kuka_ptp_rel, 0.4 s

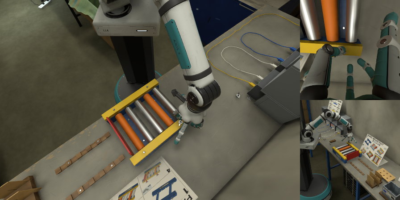R joints -37 49 84 0 47 -45, 554 367 113, 0 0 -100, 13 99 0, 45, tips 0 -33 148, 108 -36 133, 18 24 147, -17 24 146, -112 -37 129. Torso joints 744. Camera 758 256 721, -43 -10 -90, -9 99 -7

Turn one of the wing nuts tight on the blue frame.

PTP_REL {A1 1.40, A2 3.97, A3 -7.50, A4 0.08, A5 3.53, A6 -1.46}
GRIP(42.6)
SET_thumb({thumb_x 0.0, thumb_y 0.9, thumb_z -1.0})
SET_index({index_x 1.7, index_y 0.0, index_z -1.7})
